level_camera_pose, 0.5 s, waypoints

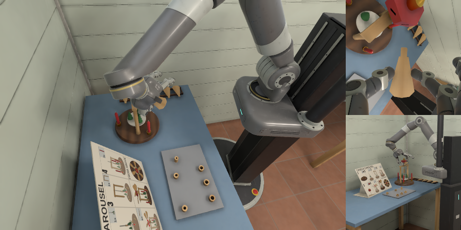R -45 499 509, 20 79 59, 43 -61 67, 30, tips 0 -29 175, 30 101 173, 0 25 178, -30 101 173. Base. Camera 774, 5 76 65, 100 -6 0
R489625377520579559543439567030t500500500i500500500m500500500r500500500 B500500500

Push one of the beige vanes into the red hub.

R483625381519578559543439566016t500504499m500493498
